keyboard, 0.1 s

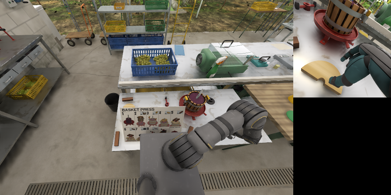R 511 741 241, -28 96 -1, -3 0 100, 31, tips 13 9 104, 12 70 105, 5 36 62. Base. Camera 808, 0 82 58, 100 0 0

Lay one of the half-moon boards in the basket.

> f1
